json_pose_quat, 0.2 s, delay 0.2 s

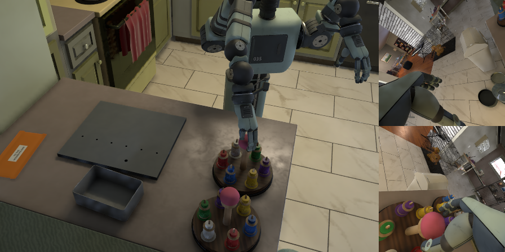R 602 -183 159, -2 -1 -100, 100 7 -3, 65, tips 13 0 104, 20 78 105, 5 78 105, -8 34 55. L 447 168 280, 0 0 -100, -96 -29 0, 81, tips 13 10 103, 18 -89 104, 3 -89 105, -11 -90 102. Base. Camera 1383 -436 910, -75 7 -66, 9 100 0
{"right": {"position": [0.602, -0.183, 0.159], "rotation": [0.004, -0.682, -0.731, 0.013], "gripper": 0.065, "thumb": [0.013, 0.000, 0.104], "index": [0.020, 0.078, 0.105], "middle": [0.005, 0.078, 0.105], "ring": [-0.008, 0.034, 0.055]}, "left": {"position": [0.447, 0.168, 0.280], "rotation": [0.001, 0.804, -0.595, 0.001], "gripper": 0.081, "thumb": [0.013, 0.010, 0.103], "index": [0.018, -0.089, 0.104], "middle": [0.003, -0.089, 0.105], "ring": [-0.011, -0.090, 0.102]}, "base": [0.000, 0.000, 0.000]}

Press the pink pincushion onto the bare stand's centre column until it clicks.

{"right": {"position": [0.576, -0.184, 0.222], "gripper": 0.066, "thumb": [0.013, -0.001, 0.104], "index": [0.019, 0.078, 0.105]}, "left": {"position": [0.446, 0.168, 0.280]}}
